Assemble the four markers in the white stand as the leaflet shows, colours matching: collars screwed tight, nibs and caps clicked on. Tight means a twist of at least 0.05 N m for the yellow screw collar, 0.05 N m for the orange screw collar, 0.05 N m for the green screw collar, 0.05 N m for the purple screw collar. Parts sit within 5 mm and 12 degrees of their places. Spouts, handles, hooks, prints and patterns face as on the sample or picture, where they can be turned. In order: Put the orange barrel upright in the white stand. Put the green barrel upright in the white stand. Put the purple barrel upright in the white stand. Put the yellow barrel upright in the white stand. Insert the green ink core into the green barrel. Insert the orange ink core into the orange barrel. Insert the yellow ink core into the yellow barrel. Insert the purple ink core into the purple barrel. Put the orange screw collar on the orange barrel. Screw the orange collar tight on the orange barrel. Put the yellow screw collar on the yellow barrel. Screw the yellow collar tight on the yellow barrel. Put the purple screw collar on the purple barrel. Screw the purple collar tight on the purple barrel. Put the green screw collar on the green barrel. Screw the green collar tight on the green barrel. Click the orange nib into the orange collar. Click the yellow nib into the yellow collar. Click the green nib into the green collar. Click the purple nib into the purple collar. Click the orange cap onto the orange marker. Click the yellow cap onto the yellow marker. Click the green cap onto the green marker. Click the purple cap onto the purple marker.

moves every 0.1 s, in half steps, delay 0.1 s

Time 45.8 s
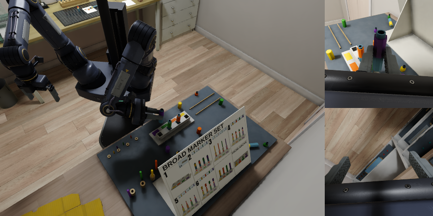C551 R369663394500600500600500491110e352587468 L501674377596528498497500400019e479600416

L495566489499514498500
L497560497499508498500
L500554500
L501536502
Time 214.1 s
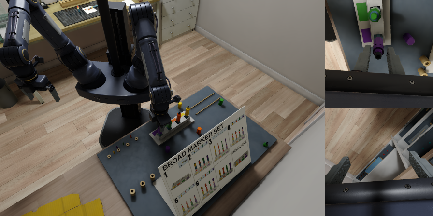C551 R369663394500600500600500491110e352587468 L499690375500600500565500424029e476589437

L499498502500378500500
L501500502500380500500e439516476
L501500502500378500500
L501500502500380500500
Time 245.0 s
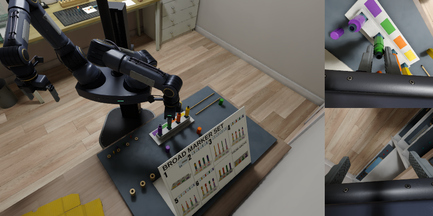C551 R369663394500600500600500491110e352587468 L511689384500600500513500599020e440614413

L501504502500552500500e512480513
L499504502500580500500
L499504502500594500500e526462526
L501504502501578502500
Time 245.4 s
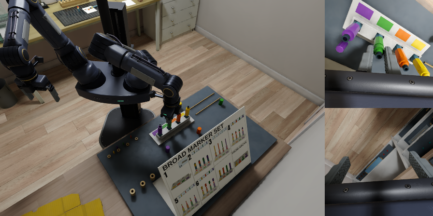C551 R369663394500600500600500491110e352587468 L511689384500600500559500581020e444607418

L501504502500554500500
L501504502500540500500
L501504502500538500500
L501504502500538500500e513490509
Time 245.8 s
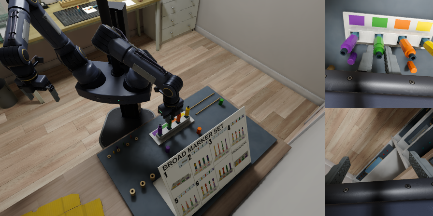C551 R369663394500600500600500491110e352587468 L511689384500600500581500559020e447604420

L501504502500540500500
L499504502500564500500
L501504502501592502500e540466530
L501504502501608502500
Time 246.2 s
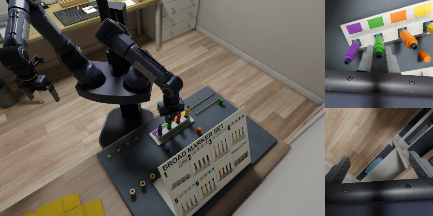C551 R369663394500600500600500491110e352587468 L511689384500600500599500514020e453598426

L501504502500608500500
L499504502500610500500e555468538
L499504504500608500500
L501504502500610500500e560476533
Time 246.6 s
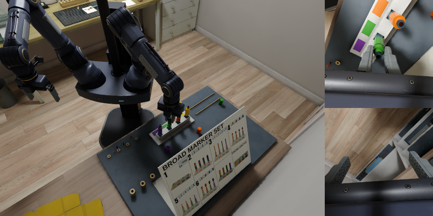C551 R369663394500600500600500491110e352587468 L511689384500600500580500440020e464591434

L501504502501610502500
L501504502501612502500e560484528
L501504504500608500500
L499504504500610500500
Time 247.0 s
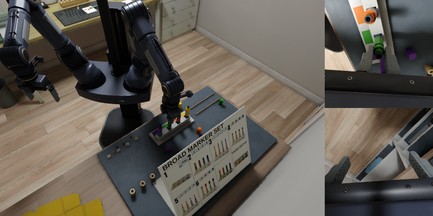C551 R369663394500600500600500491110e352587468 L511689384500600500515500401020e477587440

L499504504500610500500e553494524
L501504502500608500500
L501504502500608500500e539500513
L501504504501592502500
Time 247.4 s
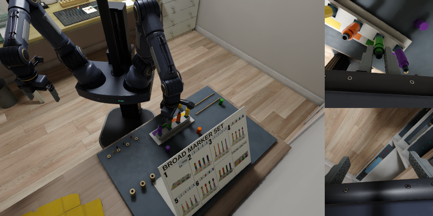C551 R369663394500600500600500491110e352587468 L511689384500600500441500419020e487587444

L499504504501572502500
L501504504500542500500
hold
L499504502500504500500
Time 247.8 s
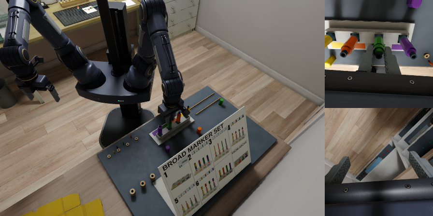C551 R369663394500600500600500491110e352587468 L511689384500600500418500443020e491587446

hold
L501498502
hold
L501500502
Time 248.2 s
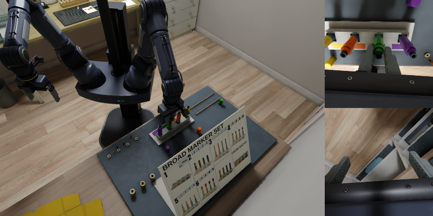C551 R369663393500600500600500491110e352587468 L511689384500600500417500444020e491587446

hold
hold
L501500502500500500509
hold
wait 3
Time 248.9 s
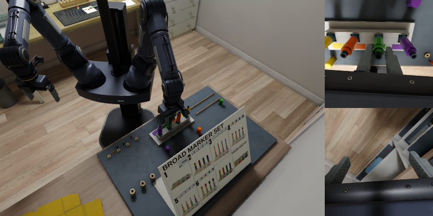C551 R369663394500600500600500491110e352587468 L511689384500600500417500444029e491587446

L499498502
L499498502500490500500
L499500502500466500500
L501500502500438500500
